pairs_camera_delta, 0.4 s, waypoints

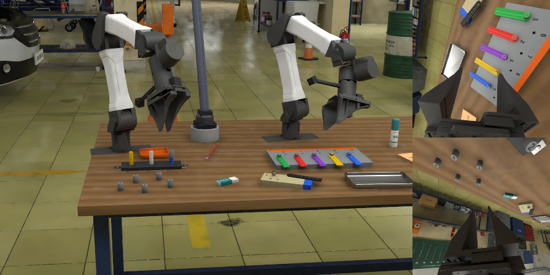R -118 -29 1567, 26 93 -25, 65 3 76, 28. L 384 -44 1715, -14 95 -29, -29 24 92, 75. Camera 574, 1 -96 -29

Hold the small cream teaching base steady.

R: position x=+134 y=+10 z=+1 rotation rx=+1.0 ry=-1.9 rz=-10.0 grip=-2 | L: position x=-12 y=-8 z=-28 rotation rx=-0.8 ry=+24.1 rz=-3.5
